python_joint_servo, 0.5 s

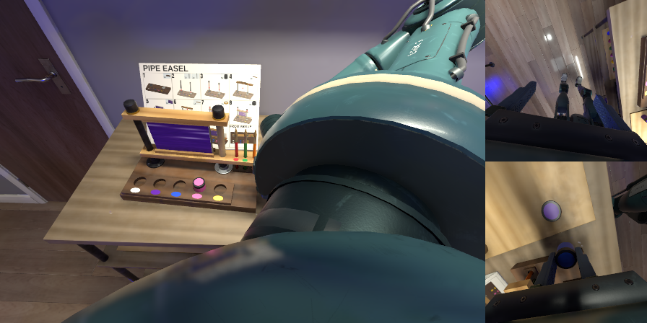R joints 32 103 -77 134 -116 51 16, 212 -396 84, 0 0 -100, -43 90 0, 35. L joints 105 50 -87 119 -75 98 -109, 376 180 337, 0 0 -100, 0 -100 0, 110. Torso joints 507. Base. Head -56 48. Camera 73 -65 593, 37 -55 -74, -83 -56 0
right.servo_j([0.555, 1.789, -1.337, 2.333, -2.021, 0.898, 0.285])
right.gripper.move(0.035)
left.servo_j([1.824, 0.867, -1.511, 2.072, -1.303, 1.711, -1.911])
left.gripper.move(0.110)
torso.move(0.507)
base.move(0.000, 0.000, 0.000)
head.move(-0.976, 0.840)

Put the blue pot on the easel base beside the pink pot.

right.servo_j([0.714, 1.410, -1.071, 2.173, -1.867, 1.358, 0.080])
right.gripper.move(0.000)
